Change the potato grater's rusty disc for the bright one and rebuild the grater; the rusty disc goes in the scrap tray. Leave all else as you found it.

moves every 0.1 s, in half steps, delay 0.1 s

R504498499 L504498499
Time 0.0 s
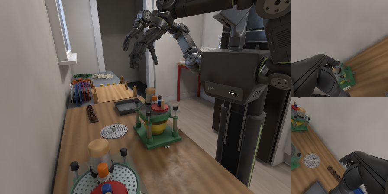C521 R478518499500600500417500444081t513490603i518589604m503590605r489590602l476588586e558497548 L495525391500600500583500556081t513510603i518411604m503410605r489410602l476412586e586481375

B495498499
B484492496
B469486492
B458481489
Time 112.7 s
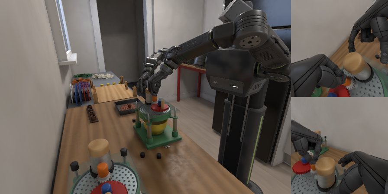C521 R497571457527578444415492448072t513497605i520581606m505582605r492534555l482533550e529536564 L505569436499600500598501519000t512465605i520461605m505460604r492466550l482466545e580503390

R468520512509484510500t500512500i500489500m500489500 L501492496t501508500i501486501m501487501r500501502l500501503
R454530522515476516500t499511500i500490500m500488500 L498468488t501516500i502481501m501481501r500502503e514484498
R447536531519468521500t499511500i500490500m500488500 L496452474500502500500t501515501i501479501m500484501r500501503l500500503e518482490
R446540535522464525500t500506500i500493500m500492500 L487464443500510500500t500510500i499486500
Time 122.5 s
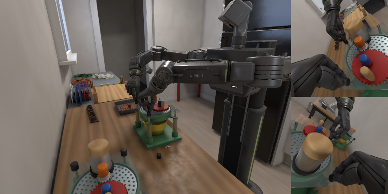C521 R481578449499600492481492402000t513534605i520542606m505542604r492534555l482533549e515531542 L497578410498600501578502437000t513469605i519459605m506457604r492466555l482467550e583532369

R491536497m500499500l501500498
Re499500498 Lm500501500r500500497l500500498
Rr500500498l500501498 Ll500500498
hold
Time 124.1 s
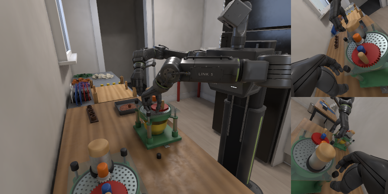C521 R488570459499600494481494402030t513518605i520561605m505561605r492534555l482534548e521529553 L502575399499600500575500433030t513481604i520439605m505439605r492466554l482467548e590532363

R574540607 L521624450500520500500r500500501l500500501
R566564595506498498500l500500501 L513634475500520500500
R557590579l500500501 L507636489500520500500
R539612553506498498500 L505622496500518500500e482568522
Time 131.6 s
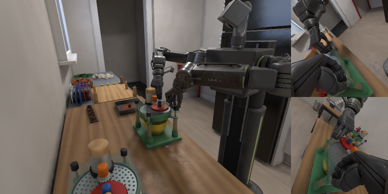C521 R513581462500600500481500402019t513524604i520555606m505555605r492535547l482535542e524534559 L528582422500600500537500407019t512476604i520445605m505444605r492464547l482465543e596535358

Rm500502500r500499505l500498505 Lt501502500i500497500r500501504l500501502
Rl500500503 L502496501t501502500r500502506l501501504
R504488499m500501500l500500503 L502486501t500501501m501499501l500500503
R504476499t500503500i500496499m500498500r500500503l501499503 L502476501t500498501i500503500m501502501r500501504l501501504
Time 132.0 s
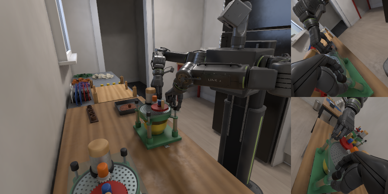C521 R513581462500600500481500402026t513520604i520559606m505558605r492534552l482533547e524534559 L528581422500600500537500407025t513479604i520441605m505442605r492465552l482466546e596535358

R504468499t500504500i500494499m500496500r500500503 L502468499t500496500i500505500m500504500
R504468501t500504500i500495500 L504468499t500494500i500505500m500506500
R504478499t500504500i500496500m500496500 Lt500499500i500501500m500501500
R504490499i500496500m500496500 Lt500495499i500502499m500502499r500500499l500500499
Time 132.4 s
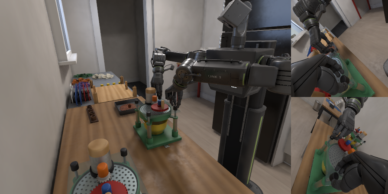C521 R513577462499600500481500402019t513523604i520554605m505555605r492534555l482533550e525533559 L528577422500600500537500407018t513476604i520445605m505445605r492466556l482467550e596534358

Rt500503500i500495500m500496500 L502498499t500498500i500502500m500503500r500500499l500500501
R502502499t500503500i500496500m500496500 L502502499t500496500i500504500m500505500l500500501
R502504499t500504500i500495500m500496500 L502504499t500497500m500505500
R502506499t500504500i500495500m500496500 L502506499t500496500i500505500m500505500
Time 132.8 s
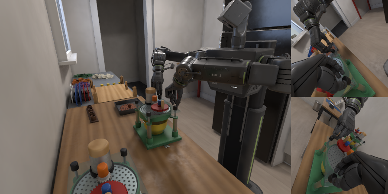C521 R513576461500600500481500402010t513527604i520549605m505551605r492534555l482532550e525533559 L528576422500600500537500407012t513473604i520448605m505449605r492466555l482467550e596533358

R501512498t500504500i500495500m500495500 L502512499t500496500i500504500m500505500
R499516498t500504500i500495500m500495500 L499516498t500496500i500505500m500505500
R498520499t500504500m500495500 L498520499t500496500i500505500m500505500
R498524499t500501500i499499500m500501501 L497524497t499500500i500505500
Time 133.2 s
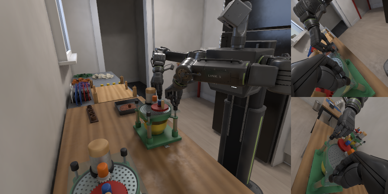C521 R513578461499600500481500402000t513531604i520543606m505544604r492534555l482532550e524533558 L528577422500600500537500407002t513469604i520453605m505456605r492466555l482467551e596534358

R495528497t500505498i499497498m500501500r500500499l500500499 L495530497t500497499i499501499m500498500l500500499
R491532497t501507497i499497498r500500498l500500498 L493532496t501493497i499502498m500498500r500500499l500500498
Rr500500497 L493532496t501492497r500500497
R491530498i499498499l501500498 Lm500499501l501500498
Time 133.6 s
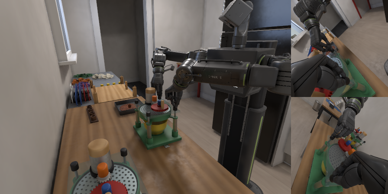C521 R513578461499600500481500402000t512531604i520541605m505540602r492534554l482533549e524533558 L528578422499600500537500407000t512468604i520454605m505459603r492466555l482467550e595535359

Rr500500498l501500498 Lr500500498l501500498
hold
Lr500499498l500500498
Rr500501498l500501499
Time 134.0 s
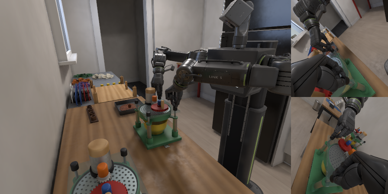C521 R513579461499600500481500402000t511531604i520541605m505540602r492534552l483533547e524533557 L528578422498600499537500407000t512468604i520454605m505459602r492466552l483467547e595535359

Rt503509498m500502502
R494516502t502506499i500501500m500505503 L495518497t501497500i499500500m500496503l500499500e500498500
R499494502t502491502i503518503m501519505r500500502l500500501 L502496499t501511502i502487502m501482505r500500502l500500501
R502470506t502473502i502534502m501532505r500498503l500500503 L505474496t501528502i502475502m501468504r500501504
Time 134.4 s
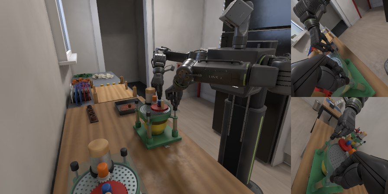C521 R513579461499600500481500402000t511531604i520542605m505541602r492534550l482534546e524533557 L528578422499600499537500407000t512468604i520453605m505459603r492465550l482467546e595535359

R501444510t501467501i501534501m500533504r500498503 L508452491t501534501i501473501m500464503r500501504l500500501
R501422531t500475498i499527497m500528499r500500502l500500502 L517434472t500525499i498478498m500468500l500500501
R499412567t500489498i499514497m500513498r500500501 L530422445t500512498m500486498r500500502l500500501
R484414594i499509497r500501501l500500501 L537420420t500504499m500496499l500500501e554476471
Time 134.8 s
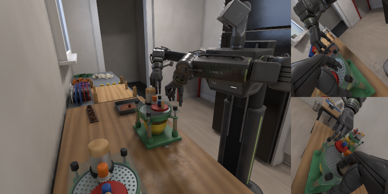C521 R512571464500600500481500402064t512500605i520575608m505578606r492533554l482533549e525532559 L529572420500600500537500407066t512500605i521423606m505420605r492466555l482467547e597532358

R465420606i500505498 L537422406l500500501e558474472
R438426600i500504498r499501501 L537424399l500500501e559476474
R414430584i500504498l500499501 L536424395l500500502e559464480
R406436563i500504498r500500501 L534428404e552460486
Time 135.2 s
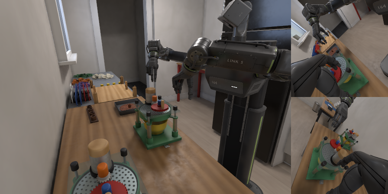C521 R506558480499600500481500402068t512498604i520577608m505581605r492534555l482533550e534535569 L534559405499600500537500407070t512502604i520419605m505419605r492466556l482467549e606528353

R411444545i500504498 L530440418e544458493
R433458528i501504498 L523456443e530468497
R461476516i501504498 L513474467e515480500
Ri501504498 L508488485e504492501
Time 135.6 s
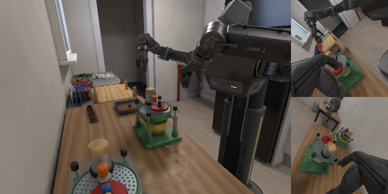C521 R492549487500600500482500402068t512498604i520578607m505581605r492534556l482532550e533533568 L538550393500600500537500407070t512502604i520419605m505419605r492466556l482467550e614522351

Ri500504498 Le498500501
Ri500503498
Ri500503498
Ri500503498
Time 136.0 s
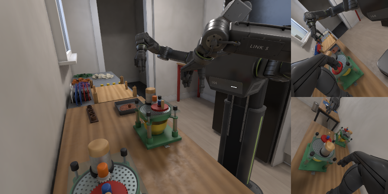C521 R491549487500600500481500402068t512498604i520578607m505581605r492534556l482532550e532533567 L539549392500600500537500407070t512502604i520419605m505419605r492466556l482467550e615521351

Ri500504498
Ri500504498
Ri501504498
Ri501504498
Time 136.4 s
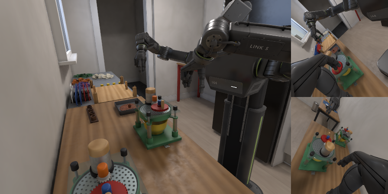C521 R491549487500600500481500402069t512498604i519578607m505581605r492534556l482532550e532533567 L539549392500600500537500407070t512502604i520419605m505419605r492466556l482467550e615521351

Ri501503498
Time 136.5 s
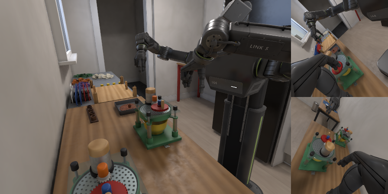C521 R491549487500600500481500402069t512498604i520578607m505581605r492534556l482532550e532533567 L539549392500600500537500407070t512502604i520419605m505419605r492466556l482467550e615521351

Ri500503498
Ri500503498
Ri500504498
Ri500504498
Ri500504498
Ri500504498
Ri501503498
Ri501503498
Ri501503498
Ri500504498
Ri500504498
Ri500504498
Ri500504498
Ri500503498
Ri500503498
Ri501503498
Ri501504498
Ri501504498
Ri500504498
Ri500504498
Ri500503498
Ri500503498
Ri500503498
Ri500504498
Ri501504498
Ri501504498
Ri500504498
Ri500503498
Ri500503498
Ri500503498
Ri501504498
Ri501504498
Ri501504498
Ri500504498
Ri500503498
Ri500503498
Ri500503498
Ri500504498
Ri500504498
Ri501504498
Ri501504498
Ri500503498
Ri500503498
Ri500503498
Ri500504498
Ri500504498
Ri501504498
Ri501504498
Ri501503498
Ri500503498
Ri500503498
Ri500504498
Ri500504498
Ri500504498
Ri500504498
Ri501503498
Ri501503498
Ri501503498
Ri500504498
Ri500504498
Ri500504498
Ri500504498
Ri500503498
Ri500503498
Ri501503498
Ri501504498
Ri501504498
Ri500504498
Ri500504498
Ri500503498
Ri500503498
Ri500503498
Ri500504498
Ri501504498
Ri501504498
Ri501504498
Ri500503498
Ri500503498
Ri500503498
Ri500504498
Ri500504498
Ri500504498
Ri501504498
Ri501504498
Ri500503498
Ri500503498
Ri500503498
Ri500504498
Ri500504498
Ri501504498
Ri501503498
Ri501503498
Ri500503498
Ri500504498
Ri500504498
Ri500504498
Ri500504498
Ri500503498
Ri501503498
Ri501503498
Ri501504498
Ri500504498
Ri500504498
Ri500504498
Ri500503498
Ri500503498
Ri500503498
Ri501504498
Ri501504498
Ri501504498
Ri500504498
Ri500503498
Ri500503498
Ri500503498
Ri500504498
Ri500504498
Ri501504498
Ri501504498
Ri501503498
Ri500503498
Ri500503498
Ri500504498
Ri500504498
Ri500504498
Ri500504498
Ri501504498
Ri501503498
Ri501503498
Ri500503498
Ri500504498
Ri500504498
Ri500504498
Ri500503498
Ri500503498
Ri501503498
Ri501504498
Ri500504498
Ri500504498
Ri500504498
Ri500503498
Ri500503498
Ri501503498
Ri501504498
Ri501504498
done
